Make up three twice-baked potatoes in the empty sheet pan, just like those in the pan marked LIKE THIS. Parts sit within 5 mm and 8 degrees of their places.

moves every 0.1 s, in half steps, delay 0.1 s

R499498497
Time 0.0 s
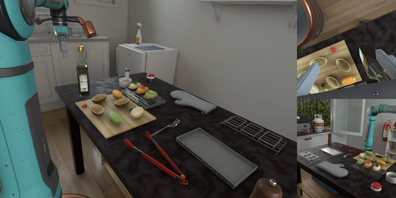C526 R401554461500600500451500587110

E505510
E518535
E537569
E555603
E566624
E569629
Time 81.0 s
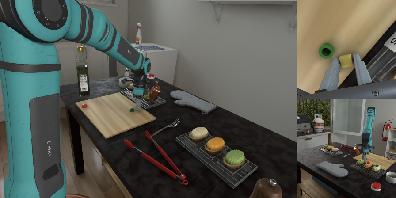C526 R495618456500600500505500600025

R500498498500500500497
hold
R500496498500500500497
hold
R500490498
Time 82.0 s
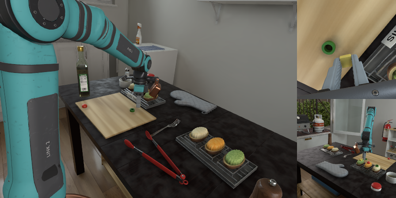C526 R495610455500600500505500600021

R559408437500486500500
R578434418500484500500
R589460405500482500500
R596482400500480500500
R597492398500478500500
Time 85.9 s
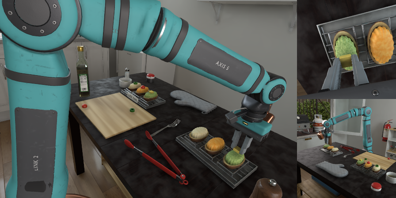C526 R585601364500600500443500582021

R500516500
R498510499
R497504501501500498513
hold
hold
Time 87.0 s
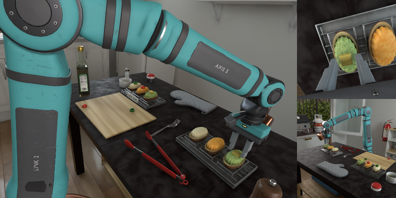C526 R584601364500600500443500582034

R420456542
R395470556
R379486565
R373492568502500501510
R373496567
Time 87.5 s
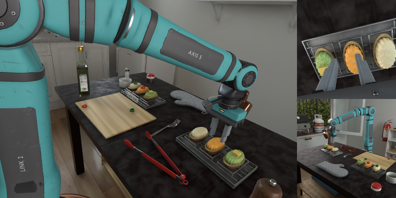C526 R563595376501600500443500582035

R373498568
R373498568
R373498568
R371498566
R373498568
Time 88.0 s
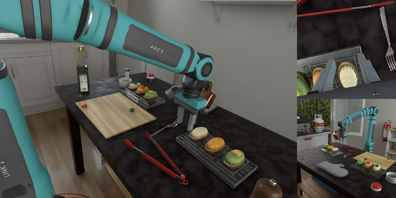C526 R537595390500600500443500582044

R373498568
R373500568
R373498568
R373498568
R373498568
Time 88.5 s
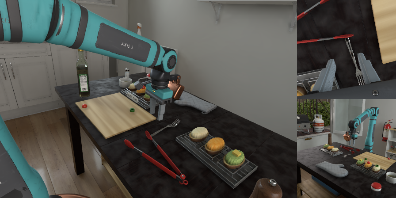C526 R510595404501600500443500582044

R373498568
R373498568
R373498567
R373498568
R373500568
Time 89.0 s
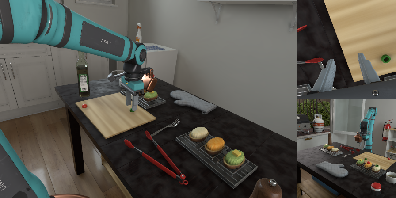C526 R483595419501600500443500582044

R373498567
R373498568
R371498566
R371500566
R372500569
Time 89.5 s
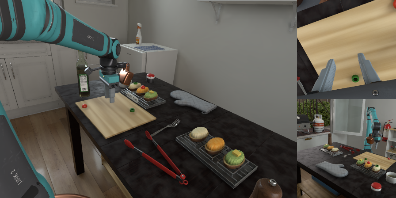C526 R457595433501600500443500582044

R372500569
R374510569
R378522564
R396544555
R420558542
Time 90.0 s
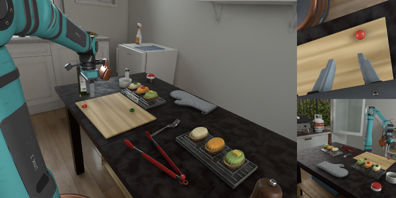C526 R431599447501600500443500582044

R450558526
R475544512
R491524503
R498510499
R498502499500500500500
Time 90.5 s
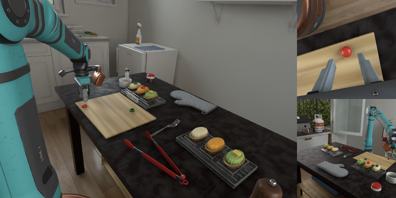C526 R424608450500600501443500582044

hold
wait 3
R501498498
R502498497
hold
hold
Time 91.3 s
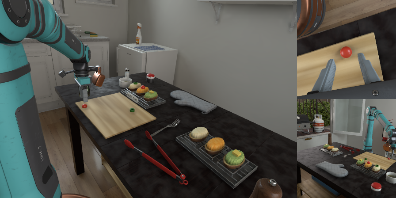C526 R425608450500600500443500582044

hold
R499510497
R499524497500500500497
R498538496
R497542498
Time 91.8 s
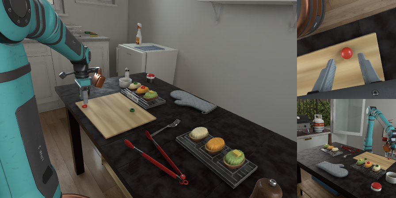C526 R425611450500600500443500582041

R498538499500500500497
R499528497
R499516497500500500497
R499506497
R499502497500500500497
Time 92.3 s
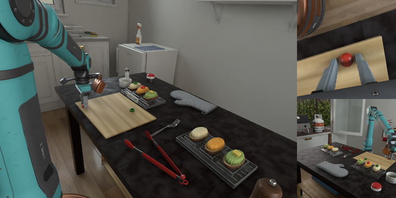C526 R425618450500600500443500582035

hold
R499498497502500501497
hold
R499496497501500498497
hold
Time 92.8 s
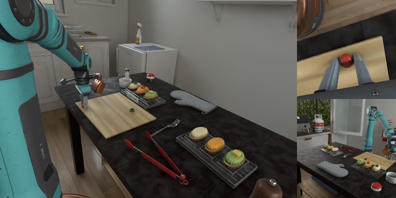C526 R425618450500600500443500582027

R498498499500500500497
hold
R499492497
R499480497
R502456497
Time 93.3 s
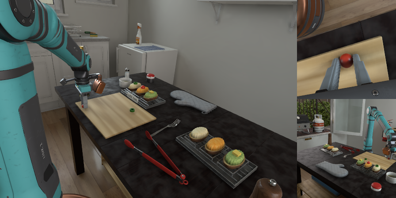C526 R425617450500600500443500582026

R505428496
R522406489
R546398476
R575410462
R600434450
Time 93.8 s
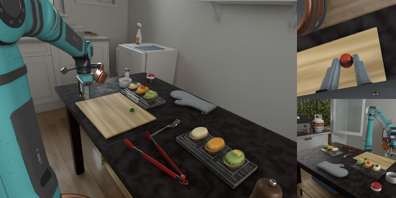C526 R431599447500600500443499582026

R616460444
R624482440
R627492437
R628498435
R628498435
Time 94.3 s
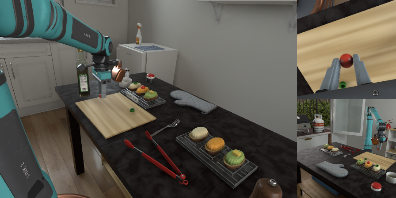C526 R457594435499600500443499582026

R628500438499500497500
R628500438
R628500438
R628500438
R628500438
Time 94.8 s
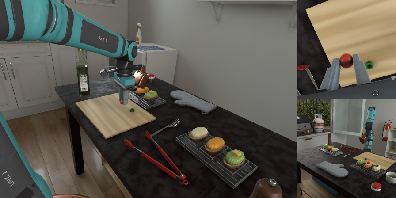C526 R484594422499600501443499582026

R628500438
R628500438
R629500436
R629500436
R629500436
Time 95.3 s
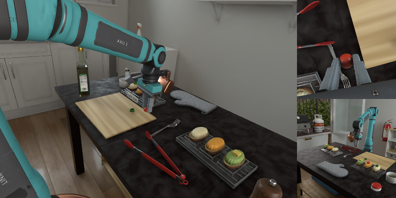C526 R511594409499600501443499582026

R630500439
R630500439
R628500438
R628500438
R628500438
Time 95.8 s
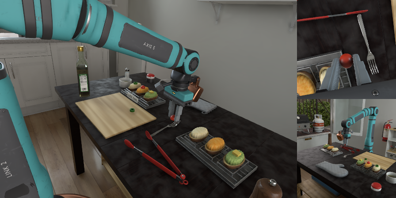C526 R538594396499600501443499582026

R630500439
R630502439
R623504442
R612508446
R588514457
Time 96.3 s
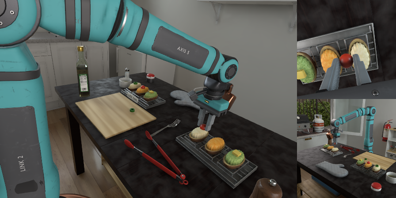C526 R565595384499600501443499582026

R562516470
R534514482
R515508493
hold
hold
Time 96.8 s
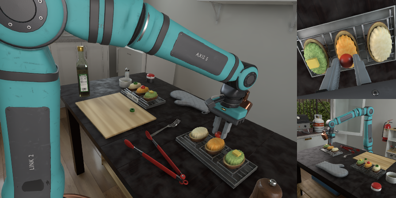C526 R573598380500600500443500582026

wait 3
R497498501
hold
hold
R497506501
R497516501
R497524501
R499526502
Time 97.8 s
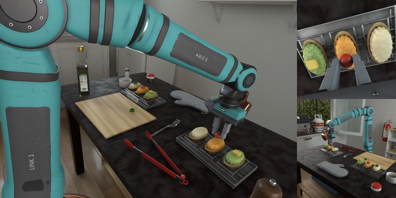C526 R573600380500600500443500582026

R499522502
R498518499
R498510499
R498504499500500500513
hold
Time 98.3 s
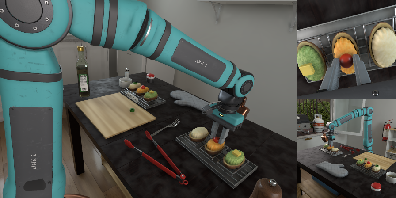C526 R573604380500600500443500582026

hold
hold
R498496499
R498486499
R496474502
R485456511
